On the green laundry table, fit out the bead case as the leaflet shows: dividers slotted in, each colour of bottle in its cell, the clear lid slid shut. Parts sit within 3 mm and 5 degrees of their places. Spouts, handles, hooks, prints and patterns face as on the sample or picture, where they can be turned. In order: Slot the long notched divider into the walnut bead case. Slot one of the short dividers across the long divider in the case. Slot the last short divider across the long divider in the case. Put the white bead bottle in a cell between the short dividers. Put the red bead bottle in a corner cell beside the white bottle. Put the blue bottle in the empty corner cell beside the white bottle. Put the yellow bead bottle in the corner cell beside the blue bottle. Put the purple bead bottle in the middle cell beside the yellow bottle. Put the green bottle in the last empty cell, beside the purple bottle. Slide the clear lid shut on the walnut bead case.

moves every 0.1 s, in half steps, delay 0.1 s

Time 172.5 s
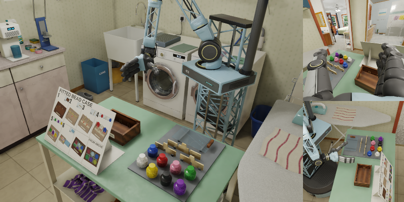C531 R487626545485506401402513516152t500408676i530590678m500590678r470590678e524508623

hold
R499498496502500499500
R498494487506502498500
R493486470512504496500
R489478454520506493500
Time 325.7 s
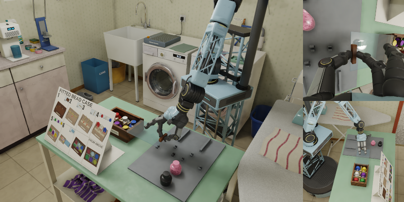C531 R517686489458591504426464557008t500484675i530595676m500516677r470594676e589530542

R479498515
R487498509
hold
hold
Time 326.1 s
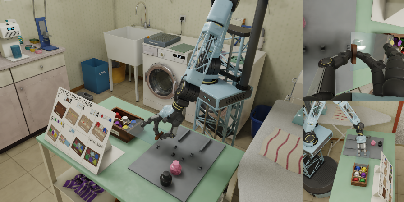C531 R514686492458591504426464557008t500484675i530595676m500516677r470594676e587529542

R493498507
R483498514
R464498526
R450496536
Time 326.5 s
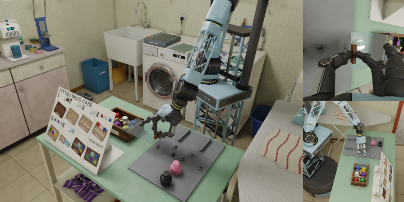C531 R510686494458591504426464557008t500484675i530595676m500516677r470594676e586529543

R438496544
R434496548
R431498552500500503500
R433498551
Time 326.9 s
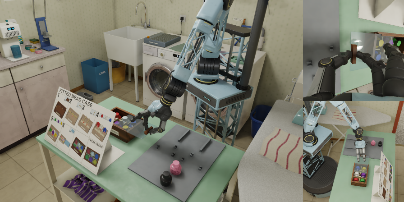C531 R497685504458591503426464557008t500484675i530595676m500516677r470594676e579528546

R436496548e462498513
R440496543e461500514
R450496536502500503500
R464494526
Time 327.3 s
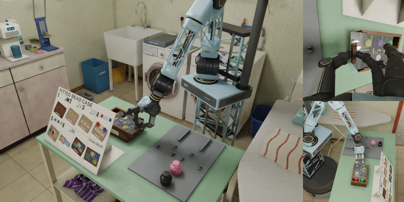C531 R485686514458590503427463557008t500484675i530595676m500516677r470594676e571528548

R479492515
R487494509
hold
R500494503
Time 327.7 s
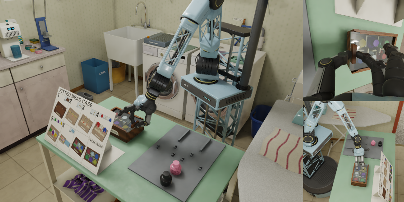C531 R482686516457590504427463557008t500484675i530595676m500515677r470594676e569528549

hold
hold
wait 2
R495496504500500500500t500513494m500478490
R490496507t500499500m500499500
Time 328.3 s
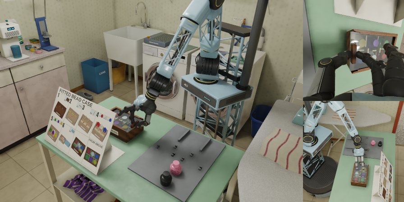C531 R481686516457590504427463557009t500483675i530595676m500515678r470594676e569528549

Rm500501500
hold
Rt500500499m500500499
Rm500500499
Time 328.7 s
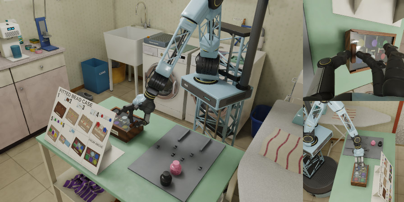C531 R480685517457590504427463557013t500481675i530595676m500518678r470594676e568528549

Rt500495500i500502499m500504500r500502499
Rt500493500i500515492m500506500r500515492
R500498500i500517491m500506500r500520489
R501494502t500496501i500516490m500503500r500517490
R505482506i500514490r500514490
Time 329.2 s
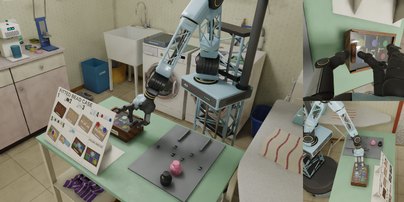C531 R481685517457590504427463557025t500475675i530609669m500523678r470610668e569528550

R509470513i500512491r500512491
R515452521i500510492
R519438526r500505496
R516426525i500503497r500502498
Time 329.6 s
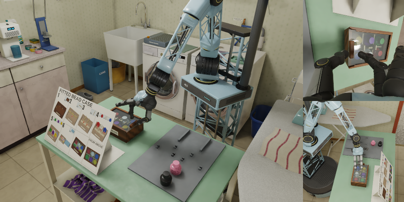C531 R483677520457590504427463557026t500474676i530622659m500524678r470623658e573522560

R511422519
R506426508
R501436502
R500456500
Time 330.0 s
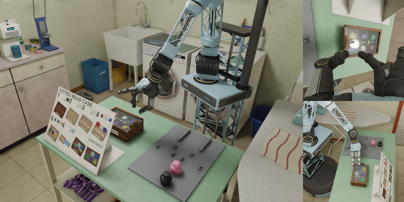C531 R485662523457590503427463557026t500474676i530624657m500524678r470625657e577516575

R499472498
R499486498
hold
hold
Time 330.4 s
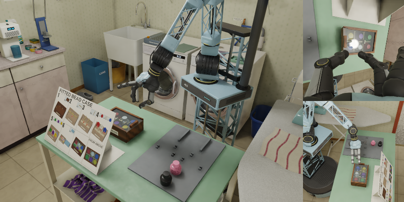C531 R485656523457590504427463557026t500474676i530625657m500524678r470625657e578515578

R500500500
hold
hold
hold
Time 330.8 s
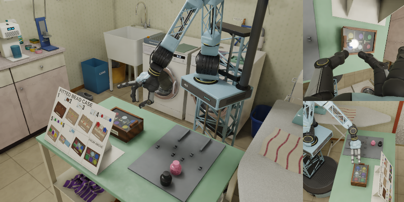C531 R485656523457590504427463557026t500474676i530625657m500524678r470625657e578515578

hold
hold
hold
hold
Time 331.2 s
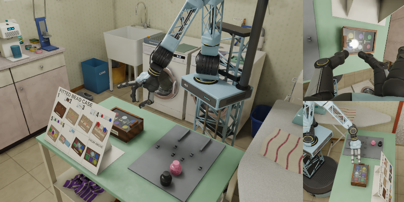C531 R485656523457590504427463557026t500474676i530625657m500524678r470625657e578515578

done
